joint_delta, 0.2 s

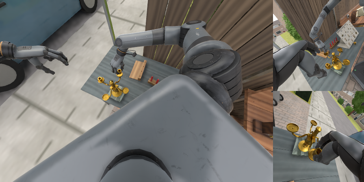R joints 45 59 -64 97 105 -56 -65, 499 -156 230, -3 0 -100, -11 99 1, 20, tips 17 27 124, 25 64 124, 6 63 124, -14 43 56. L joints 74 63 -69 85 140 -72 -59, 553 129 447, -26 -19 -95, 0 98 -20, 67, tips 17 -5 124, 27 -88 125, 6 -88 125, -13 -41 67. Torso joints 843. Base. Head -35 69. Camera 96 -32 832, 30 -21 -93, -58 -82 0

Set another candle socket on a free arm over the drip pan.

R500482495483493504498485t500512497i500496499m500492497r500499500 L500500500500500500500501t500500500i500500500m500500500r500500500 B500500500
